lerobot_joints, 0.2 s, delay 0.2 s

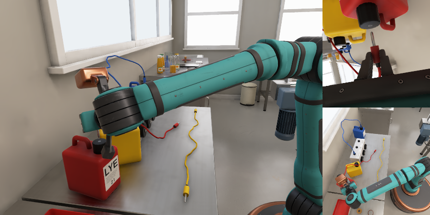R joints -54 11 91 -66 77 97, 655 481 248, 81 -40 -43, 45 89 0, 16. Camera 180 866 497, 52 -79 -34, -84 -54 -2
{"j1.pos": -54.0, "j2.pos": 10.9, "j3.pos": 90.8, "j4.pos": -66.1, "j5.pos": 76.6, "j6.pos": 96.7, "grip.pos": 15}

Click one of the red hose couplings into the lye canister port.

{"j1.pos": -54.2, "j2.pos": 11.3, "j3.pos": 93.3, "j4.pos": -67.5, "j5.pos": 75.6, "j6.pos": 99.7, "grip.pos": 0}
